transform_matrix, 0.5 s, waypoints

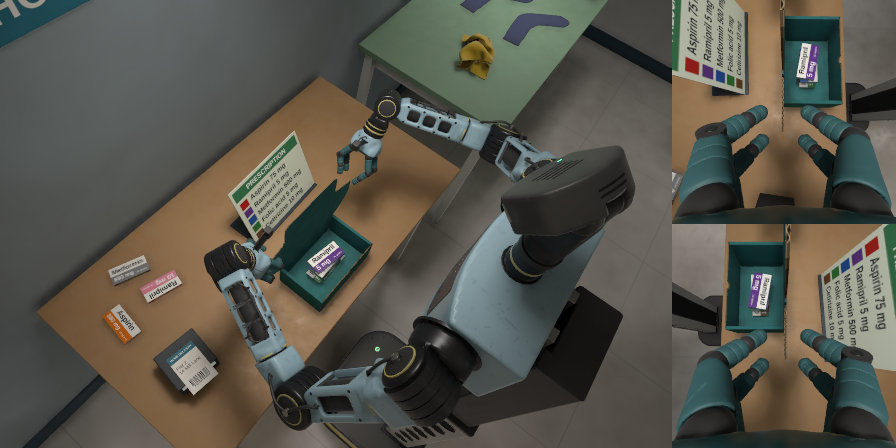R 494 -221 1054, 1 50 -87, 100 1 1, 34, tips 19 -25 131, 19 25 131, -19 25 131, -19 -26 132. L 493 132 1054, 1 -50 -87, -100 -1 0, 33, tips 19 25 131, 19 -25 131, -19 -25 131, -19 25 131. Base. Camera 164 454 2105, 22 -43 -88, -78 -62 11
right matrix: -0.013 1.000 0.006 0.494 0.867 0.008 0.499 -0.221 0.499 0.012 -0.867 1.054; gripper: 0.034; thumb: 0.019 -0.025 0.131; index: 0.019 0.025 0.131; middle: -0.019 0.025 0.131; ring: -0.019 -0.026 0.132
left matrix: 0.005 -1.000 0.009 0.493 -0.867 -0.009 -0.498 0.132 0.498 -0.005 -0.867 1.054; gripper: 0.033; thumb: 0.019 0.025 0.131; index: 0.019 -0.025 0.131; middle: -0.019 -0.025 0.131; ring: -0.019 0.025 0.131
base: 0.000 0.000 0.000

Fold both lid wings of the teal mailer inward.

right matrix: 0.000 1.000 -0.001 0.494 0.865 0.001 0.502 -0.194 0.502 -0.001 -0.865 1.004; thumb: 0.019 -0.025 0.132
left matrix: 0.010 -1.000 0.000 0.494 -0.867 -0.008 -0.498 0.103 0.498 0.005 -0.867 1.004; gripper: 0.034
